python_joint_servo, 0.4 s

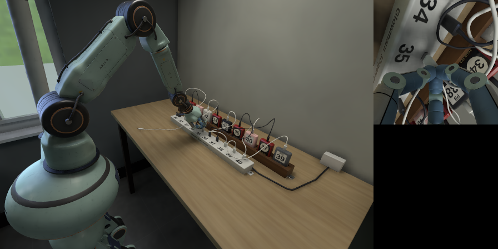R joints -5 35 116 22 -16 -17, 591 28 80, 63 -4 -77, 77 0 63, 0, tips 0 -7 147, 7 3 147, -6 4 147. Torso joints 314. Base. Camera -3 -620 556, 53 70 -48, 81 -59 3
arm.servo_j([-0.087, 0.616, 2.028, 0.378, -0.285, -0.298])
arm.gripper.move(0.000)
arm.move_thumb(0.000, -0.007, 0.147)
arm.move_index(0.007, 0.003, 0.147)
arm.move_middle(-0.006, 0.004, 0.147)
torso.move(0.314)
base.move(0.000, 0.000, 0.000)

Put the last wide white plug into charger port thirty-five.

arm.servo_j([-0.088, 0.642, 2.033, 0.348, -0.312, -0.264])
arm.move_thumb(0.000, -0.001, 0.143)
arm.move_index(-0.001, -0.001, 0.142)
arm.move_middle(0.003, -0.001, 0.142)
